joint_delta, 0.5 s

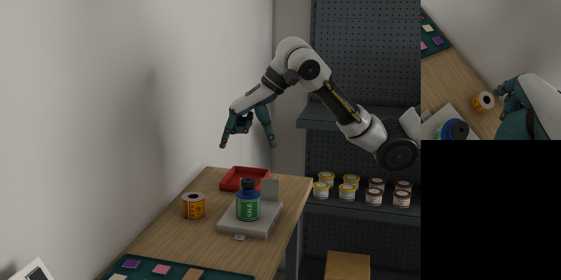R joints 35 20 103 11 -101 14, 543 -356 205, 0 0 -100, 97 -24 0, 69, tips 15 -10 124, 15 103 124, 6 44 75, -10 40 66, -21 39 60. Torso joints 418. Base. Camera 861 738 589, -20 -93 -31, -98 21 -2

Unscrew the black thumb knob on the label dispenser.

R471434464342530605466t500524501i500475501m500500500r500500500l500500500 B500500500
